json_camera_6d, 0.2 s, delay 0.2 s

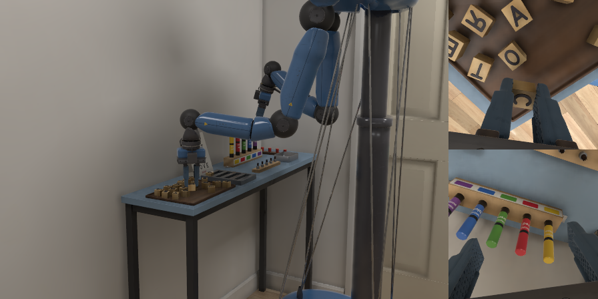R 156 -147 2442, -24 89 38, -11 36 -93, 94. L -116 117 1919, 0 98 19, 98 -3 18, 25. Base. Camera 531, 0 -98 -18
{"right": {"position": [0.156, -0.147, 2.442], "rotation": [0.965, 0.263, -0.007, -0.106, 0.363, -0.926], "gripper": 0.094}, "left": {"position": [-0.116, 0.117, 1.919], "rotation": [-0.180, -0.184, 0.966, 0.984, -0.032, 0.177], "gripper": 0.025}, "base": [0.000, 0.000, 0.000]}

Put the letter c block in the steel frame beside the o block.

{"right": {"position": [0.156, -0.147, 2.442], "rotation": [0.965, 0.263, -0.007, -0.106, 0.363, -0.926], "gripper": 0.094}, "left": {"position": [-0.100, 0.085, 1.987], "rotation": [-0.023, -0.185, 0.983, 1.000, -0.008, 0.022], "gripper": 0.000}, "base": [0.000, 0.000, 0.000]}
